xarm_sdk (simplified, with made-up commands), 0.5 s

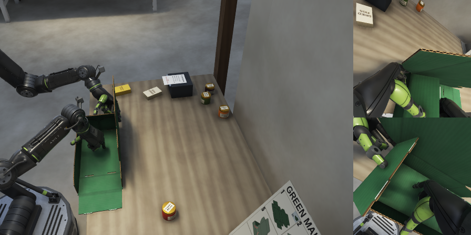R 452 55 38, -43 10 -90, 89 18 -41, 80, tips 11 -20 119, 22 109 123, 5 40 64, -9 37 59, -21 38 54. L 514 183 83, 9 -90 -44, -74 -35 57, 71, tips 15 17 121, 19 -99 126, 6 -40 64, -9 -38 58, -21 -37 55. Base. Camera 824 -827 989, -1 75 -67, 100 2 1
right.set_servo_cartesian([451.8, 55.0, 37.5, -155.4, -9.5, 97.1])
right.set_gripper_position(708)
right.move_thumb(11.1, -20.5, 118.7)
right.move_index(21.8, 108.8, 123.0)
right.move_middle(5.5, 40.2, 64.0)
right.move_ring(-9.5, 37.5, 58.7)
right.move_little(-21.0, 37.8, 54.3)
left.set_servo_cartesian([514.4, 183.4, 83.0, 127.3, -44.0, -22.0])
left.set_gripper_position(632)
left.move_thumb(15.2, 16.7, 120.6)
left.move_index(19.3, -98.9, 126.1)
left.move_middle(5.6, -40.3, 63.9)
left.move_ring(-9.5, -37.9, 58.3)
left.move_little(-21.0, -37.4, 54.6)
base.move(0.0, 0.0, 0.0)

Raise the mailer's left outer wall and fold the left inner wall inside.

right.set_servo_cartesian([450.0, 52.5, 27.7, -153.5, -8.7, 96.4])
right.set_gripper_position(676)
right.move_thumb(13.5, -14.9, 121.4)
right.move_index(22.6, 112.5, 121.7)
right.move_middle(5.5, 40.2, 63.9)
right.move_ring(-10.0, 37.4, 59.3)
right.move_little(-20.4, 37.3, 54.8)
left.set_servo_cartesian([511.6, 176.5, 67.7, 152.8, -49.0, -38.2])
left.set_gripper_position(499)
left.move_thumb(13.6, 5.7, 124.6)
left.move_index(17.1, -94.5, 126.9)
left.move_middle(5.6, -40.4, 63.8)
left.move_ring(-9.4, -37.8, 59.1)
left.move_little(-20.5, -37.5, 54.5)
base.move(0.1, 0.0, 0.0)
